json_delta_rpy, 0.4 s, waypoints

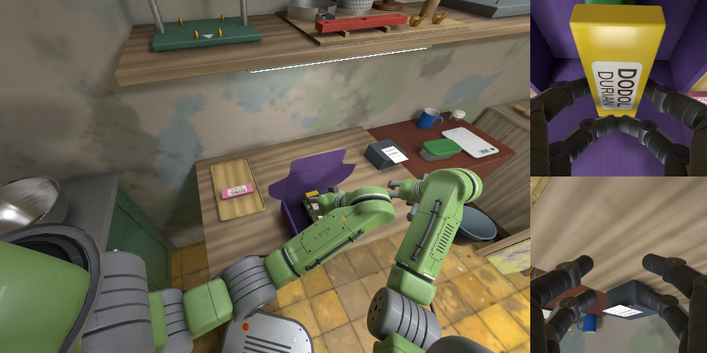R 581 -365 125, 52 -11 -85, 22 98 0, 43, tips 18 -30 147, 18 29 147, -18 29 147, -18 -30 147. L 497 -86 122, 51 30 -81, -49 87 1, 40, tips 19 27 146, 18 -30 147, -18 -7 141, -18 7 141. Base. Camera 109 13 692, 63 13 -77, 20 -98 0

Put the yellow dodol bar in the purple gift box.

{"right": {"position": {"x": -0.8, "y": 0.9, "z": 0.8}, "grip": 0.35, "thumb": {"thumb_x": 0.0, "thumb_y": -0.5, "thumb_z": -0.1}, "index": {"index_x": 0.0, "index_y": 0.3, "index_z": 0.1}, "middle": {"middle_x": 0.0, "middle_y": 0.3, "middle_z": 0.1}, "ring": {"ring_x": 0.0, "ring_y": 0.4, "ring_z": 0.0}}, "left": {"position": {"x": 7.4, "y": -9.0, "z": -0.6}, "rotation": {"roll": -0.8, "pitch": -0.1, "yaw": -0.1}, "grip": 0.20, "thumb": {"thumb_x": -0.1, "thumb_y": -13.0, "thumb_z": -4.2}, "index": {"index_x": 0.0, "index_y": 20.9, "index_z": -6.0}, "middle": {"middle_x": 0.0, "middle_y": 1.6, "middle_z": -0.5}, "ring": {"ring_x": 0.0, "ring_y": -1.6, "ring_z": -0.5}}, "base": {"forward": 0.0, "left": 0.1, "turn_left": 0.0}}
